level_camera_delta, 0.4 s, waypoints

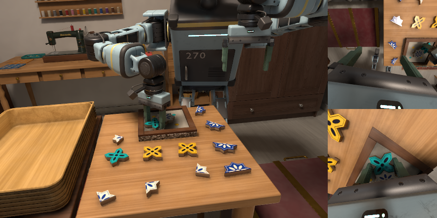R -50 395 713, -2 100 0, -78 -2 63, 58. L 240 191 676, 1 100 1, -99 1 13, 110. Base. Camera 432, -2 43 90, 100 5 0

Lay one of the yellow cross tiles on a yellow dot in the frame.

R500493500500500500507 L500500500499500501500
